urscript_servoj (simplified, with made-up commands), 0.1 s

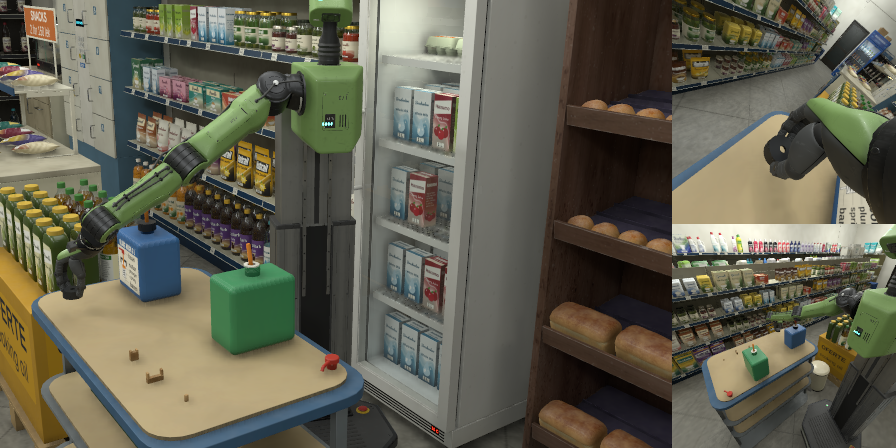R joints 36 51 21 -81 104, 299 -726 72, -4 -3 -100, -80 -60 6, 40, tips 15 19 124, 24 73 125, 6 73 125, -10 41 59. Torso joints 846. Base. Camera 2187 -602 801, -92 27 -29, 28 96 2
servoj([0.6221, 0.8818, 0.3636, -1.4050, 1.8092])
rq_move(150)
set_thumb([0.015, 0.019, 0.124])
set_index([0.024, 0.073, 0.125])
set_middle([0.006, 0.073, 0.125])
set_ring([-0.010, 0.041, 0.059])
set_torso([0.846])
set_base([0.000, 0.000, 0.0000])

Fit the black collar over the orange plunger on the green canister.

servoj([0.6199, 0.8877, 0.3862, -1.4422, 1.8270])
rq_move(188)
set_thumb([0.016, 0.035, 0.121])
set_index([0.023, 0.064, 0.124])
set_middle([0.006, 0.065, 0.123])
set_ring([-0.010, 0.042, 0.056])
set_base([0.000, 0.000, 0.0001])
